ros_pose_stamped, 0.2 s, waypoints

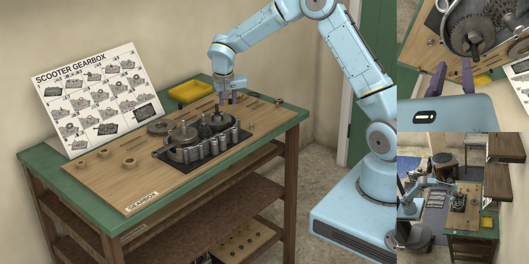R 616 32 142, 13 -8 -99, 58 81 1, 31. Camera -304 1112 847, 60 -62 -50, -75 -66 -8
pose: {position: {x: 0.6162, y: 0.0316, z: 0.1425}, orientation: {x: 0.304, y: 0.949, z: -0.020, w: 0.074}}
gripper: {position: 0.0315}

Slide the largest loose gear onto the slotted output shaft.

pose: {position: {x: 0.6263, y: 0.0364, z: 0.1647}, orientation: {x: 0.299, y: 0.951, z: -0.020, w: 0.074}}
gripper: {position: 0.0425}
